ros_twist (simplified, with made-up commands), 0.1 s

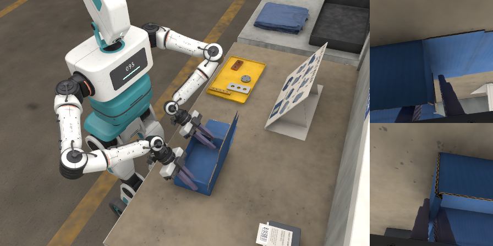R 547 -134 42, 60 14 -79, -24 97 0, 9. L 486 99 34, 74 18 -64, -24 97 0, 30. Base. Camera 1008 -685 1187, -45 52 -73, 80 60 -7

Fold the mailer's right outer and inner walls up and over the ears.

right_twist: {linear: {x: 0.001, y: 0.001, z: -0.010}, angular: {x: 0.00, y: 0.00, z: 0.00}}
right_gripper: {position: 0.006}
left_twist: {linear: {x: -0.042, y: -0.007, z: 0.124}, angular: {x: 0.00, y: 0.00, z: 0.00}}
left_gripper: {position: 0.030}
cmd_vel: {linear: {x: 0.000, y: 0.000}, angular: {z: 0.00}}
